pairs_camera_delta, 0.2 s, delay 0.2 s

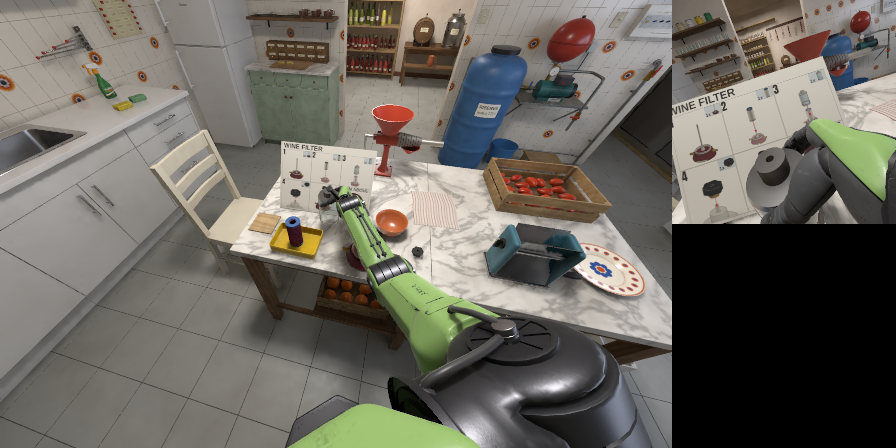R -26 -101 921, -63 12 77, 58 -60 56, 77, tips 14 2 125, 24 94 126, 6 94 125, -10 41 58. Base. Camera 1566, 0 -68 -74

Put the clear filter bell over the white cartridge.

position x=-1 y=-6 z=-6 rotation rx=+0.1 ry=-0.1 rz=+0.0 grip=-15 thumb thumb_x=+2 thumb_y=+21 thumb_z=+0 index index_x=-1 index_y=-8 index_z=+1 middle middle_x=+0 middle_y=-11 middle_z=-1 ring ring_x=+0 ring_y=+1 ring_z=-1 | base forward=+0 left=+0 turn_left=+0.0
